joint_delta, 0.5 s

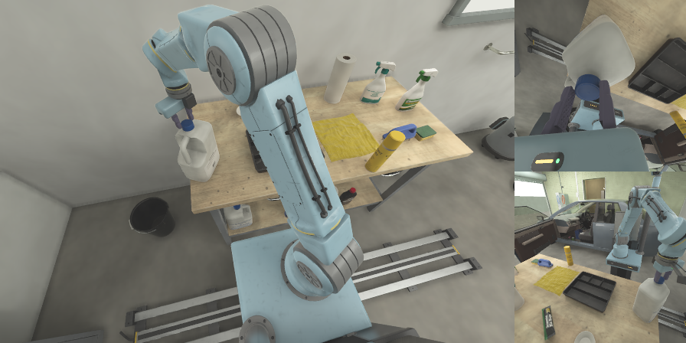R joints -28 32 2 84 -22 76 149, 545 267 247, 0 0 -100, 63 -77 0, 38. Torso joints 486. Base. Camera 8 168 679, 54 -13 -83, -23 -97 0

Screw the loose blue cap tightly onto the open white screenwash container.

R495499495503500499515515 B500500500
